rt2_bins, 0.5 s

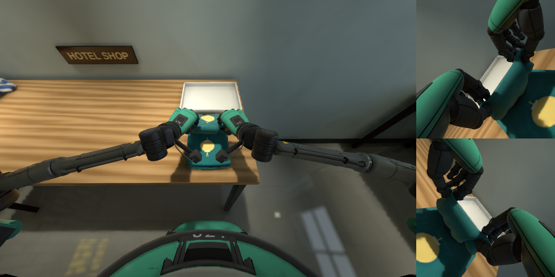R 470 -61 922, 47 8 -88, 78 43 45, 0, tips 23 45 122, 22 63 127, 5 56 125, -13 51 121, -28 53 110. L 472 60 924, 48 -4 -88, -77 45 -45, 1, tips 13 -43 122, 22 -59 126, 3 -59 126, -13 -51 122, -27 -53 109. Base. Head 0 48. Camera 117 0 1323, 60 0 -80, 0 -100 0

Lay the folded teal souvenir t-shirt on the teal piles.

0 88 127 101 128 124 128 255 128 128 128 128 128 128 128 128 128 128 128 128 128 128 128 88 128 101 127 124 128 255 128 128 128 128 128 128 128 128 128 128 128 128 128 128 128 128 128 128 128 128
